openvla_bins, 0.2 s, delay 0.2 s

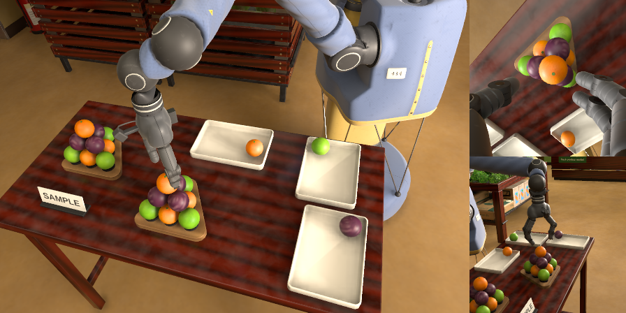R -162 23 844, 6 69 73, -46 -63 63, 77, tips 0 -51 177, 15 48 178, -15 48 178. Base. Camera 833, -6 -68 -73

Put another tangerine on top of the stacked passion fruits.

149 128 115 128 128 128 150 128 128 128 128 128 128 128 128 128 128 128 128
